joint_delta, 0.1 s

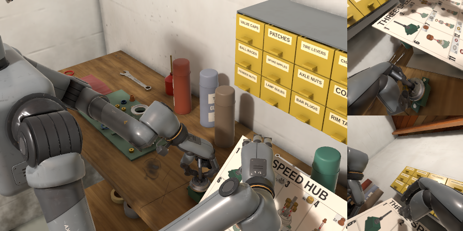R joints -10 22 41 120 109 -71 -56, 472 -359 1131, 62 55 -56, 40 39 83, 12, tips 17 32 124, 25 61 124, 6 61 124, -14 61 121. L joints 48 13 -73 100 17 -74 57, 464 -183 960, 1 0 -100, -82 57 -1, 3, tips 17 -31 108, 25 -57 109, 6 -45 67, -13 -41 59. Torso joints 754. Base. Camera -139 -918 1780, 48 68 -54, 80 -60 -5

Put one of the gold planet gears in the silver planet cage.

Rt500500500i500500500m500499500r500500500 L500498500501497495505497t501496499i500504499m500500500r500500500 B500500500
